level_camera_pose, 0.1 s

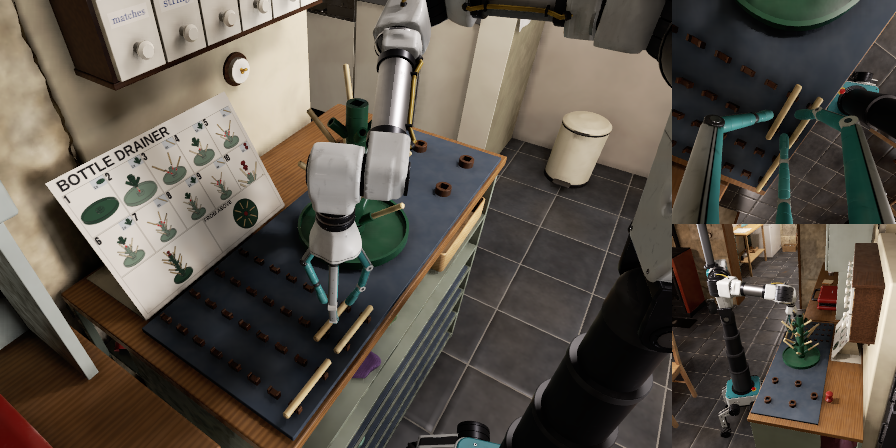R -1 658 524, 0 100 -1, 82 0 -57, 38, tips 0 -25 200, 22 13 200, -22 13 200. Camera 723, 0 66 75, 100 0 0
R500665381500600499582500443038t500500500i500500500m500500500

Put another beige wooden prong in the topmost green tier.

Rt500499500
